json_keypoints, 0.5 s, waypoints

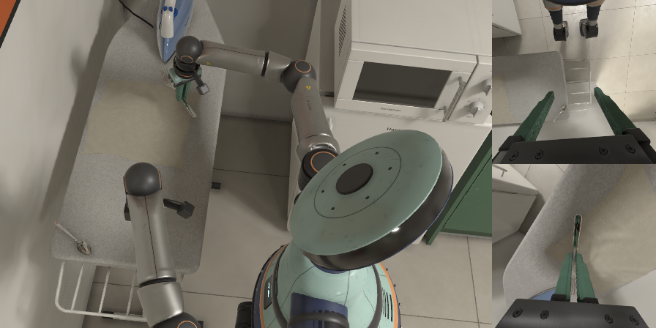R 421 -583 955, 12 -16 -98, 81 59 1, 7. L 409 -38 1125, 0 0 -100, 0 100 0, 80. Camera 236 572 2326, -1 -57 -82, -99 -8 7
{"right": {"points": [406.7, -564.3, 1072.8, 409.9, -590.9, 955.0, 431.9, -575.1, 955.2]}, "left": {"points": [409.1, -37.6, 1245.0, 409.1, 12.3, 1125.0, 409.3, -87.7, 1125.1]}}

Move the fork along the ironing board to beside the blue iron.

{"right": {"points": [366.6, -674.3, 1059.7, 364.1, -704.7, 943.2, 383.9, -699.7, 943.2]}, "left": {"points": [409.3, -37.5, 1244.8, 409.3, 12.5, 1124.8, 409.5, -87.5, 1124.9]}}
